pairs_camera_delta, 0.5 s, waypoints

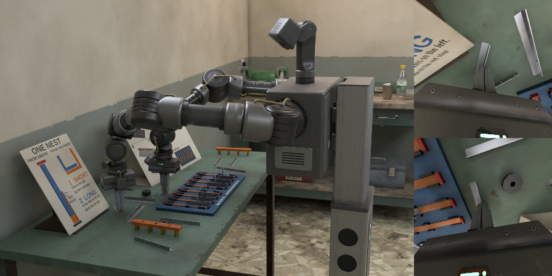R -157 193 1859, 3 97 24, -93 -6 36, 1. L -300 236 1706, 3 97 24, 90 -13 41, 0. Base. Camera 655, -3 -97 -24

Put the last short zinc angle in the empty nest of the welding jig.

R: position x=+1 y=-18 z=-3 rotation rx=+0.0 ry=+0.7 rz=+0.2 grip=-1 | L: position x=-1 y=-16 z=-4 grip=-1 | base forward=+0 left=+0 turn_left=+0.0
